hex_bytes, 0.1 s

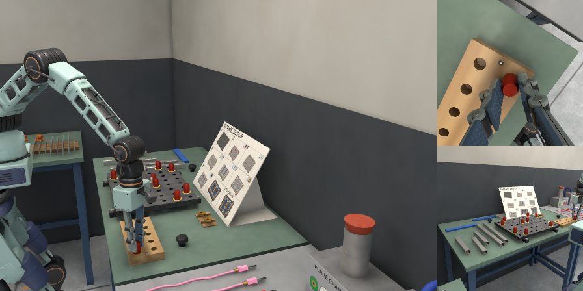R -242 595 997, 0 100 0, -42 0 -91, 23. Base. Camera 1454, 0 29 96, 100 1 0

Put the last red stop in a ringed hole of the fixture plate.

80280078F800800800FF7800800800
